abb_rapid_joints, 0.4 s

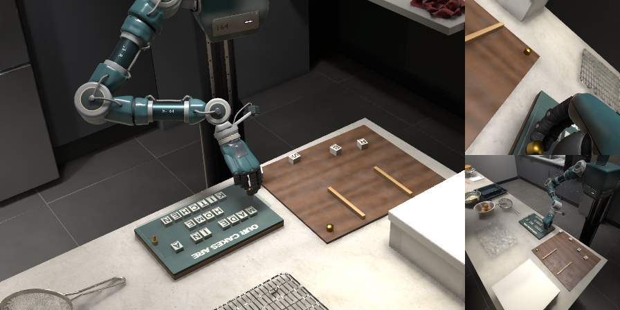R joints 37 48 -79 123 11 -66 67, 409 -62 59, 1 1 -100, 96 28 1, 8, tips 14 34 124, 24 58 126, 6 56 125, -10 43 56, -22 42 51. Torso joints 890. Base. Camera 1938 -490 1268, -80 20 -57, 29 95 -7
MoveAbsJ [36.7,48.0,-78.6,123.4,10.6,-66.5,66.7], vmax, fine, tool0;
g_MoveTo 8.5;
Set_thumb [14.0,33.8,124.0];
Set_index [24.2,58.4,125.8];
Set_middle [5.6,56.1,124.9];
Set_ring [-10.0,43.2,55.5];
Set_little [-22.0,42.1,50.6];
Set_torso [889.8];
Set_base [0.0,0.0,0.0];

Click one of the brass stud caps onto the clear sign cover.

MoveAbsJ [36.3,47.8,-78.7,122.7,10.2,-65.9,66.8], vmax, fine, tool0;
g_MoveTo 0.0;
Set_thumb [17.8,49.0,119.0];
Set_index [21.1,46.1,120.8];
Set_middle [5.6,52.0,122.9];
Set_ring [-10.1,43.5,55.4];
Set_little [-21.7,42.1,50.5];
